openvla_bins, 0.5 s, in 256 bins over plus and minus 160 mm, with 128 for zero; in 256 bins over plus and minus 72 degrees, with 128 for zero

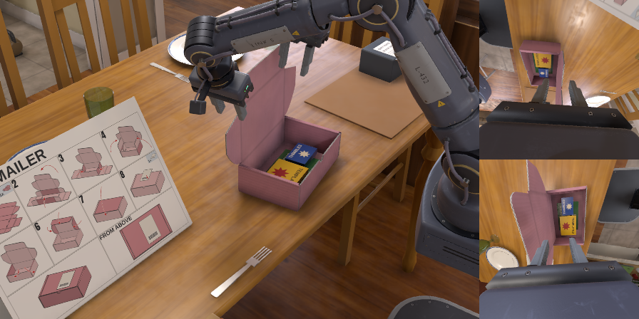R 116 -201 1375, -11 77 63, 86 39 -32, 41. L -17 -100 1300, 19 46 87, -88 -31 36, 40. Base. Camera 941, 0 -80 -59

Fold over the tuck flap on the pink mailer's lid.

88 107 151 132 124 134 95 140 132 180 147 140 114 92 128 128 128
